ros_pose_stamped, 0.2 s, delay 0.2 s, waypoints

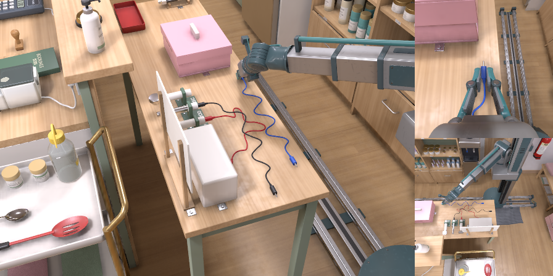R 691 454 25, 67 1 -74, 1 -100 0, 11. Camera -562 936 988, 70 -19 -69, -29 -96 -3
pose: {position: {x: 0.6908, y: 0.4541, z: 0.0248}, orientation: {x: -0.933, y: -0.006, z: -0.359, w: 0.000}}
gripper: {position: 0.0108}

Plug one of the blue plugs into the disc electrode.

pose: {position: {x: 0.6789, y: 0.4690, z: 0.0620}, orientation: {x: -0.924, y: -0.136, z: -0.355, w: 0.049}}
gripper: {position: 0.0000}
